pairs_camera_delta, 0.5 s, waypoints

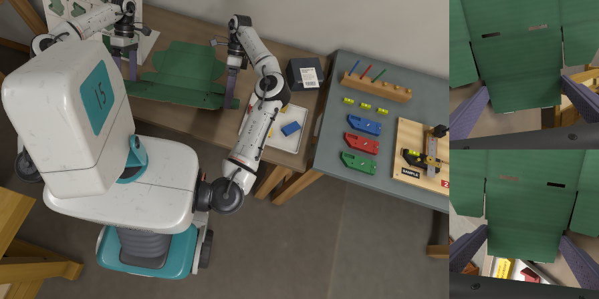R 16 -187 1012, -14 87 48, 10 -47 88, 120. L -373 -255 1019, -15 87 48, -11 47 -88, 120. Base. Camera 929, 5 -36 -93

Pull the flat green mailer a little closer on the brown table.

R: position x=-1 y=+8 z=+19 rotation rx=+20.5 ry=+3.4 rz=-0.2 grip=-14 | L: position x=-1 y=+8 z=+19 rotation rx=+20.4 ry=+3.6 rz=-0.2 grip=-14 | base forward=+0 left=+0 turn_left=+0.0
